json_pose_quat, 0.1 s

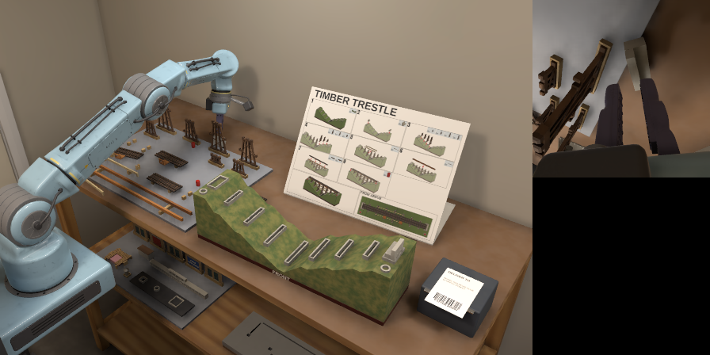R 717 23 68, -25 -8 -96, 79 56 -26, 17. Base. Camera -320 -1016 851, 64 53 -55, 63 -78 -2
{"arm": {"position": [0.717, 0.023, 0.068], "rotation": [0.095, -0.459, -0.878, 0.096], "gripper": 0.017}, "base": [0.000, 0.000, 0.000]}

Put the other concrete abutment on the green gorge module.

{"arm": {"position": [0.716, 0.023, 0.061], "rotation": [0.094, -0.453, -0.882, 0.095]}}
